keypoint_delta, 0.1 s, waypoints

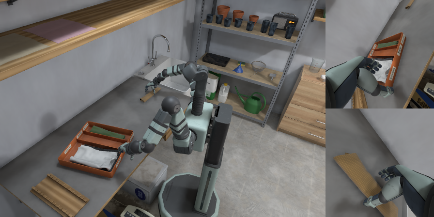R -77 1144 1673, -1 100 -1, -87 0 49, 74, tips 12 -4 104, 18 83 106, 4 82 105, -11 83 102. L -169 1020 854, -7 99 8, 68 10 -73, 60, tips 12 -3 104, 18 -75 105, 3 -76 105, -11 -76 102. Base. Camera 2039, 2 62 78, 100 -3 0

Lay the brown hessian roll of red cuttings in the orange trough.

R500506500499501499500500502t500500500m500499500r500500500 L500500499503501498497500504t500500500i500500500m500500500r500500500 B500500500
